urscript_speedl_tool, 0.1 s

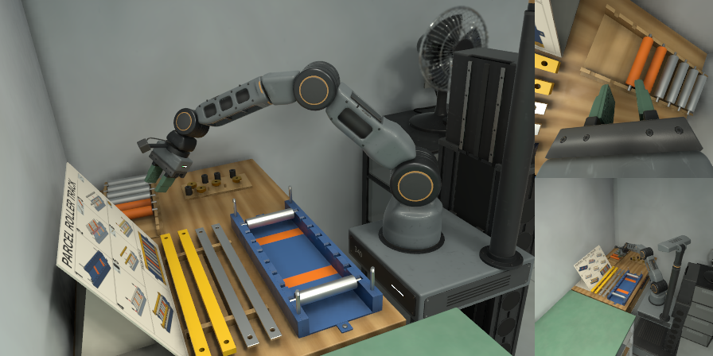R -332 496 1095, -59 79 -14, -68 -41 61, 34. Base. Camera 616, -3 42 91, 100 8 0

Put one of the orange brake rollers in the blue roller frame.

speedl(in_tool([0.038, 0.117, 0.165, -0.10, 0.04, 1.56]), a=5)
rq_move(164)
set_base([0.000, 0.000, 0.00])
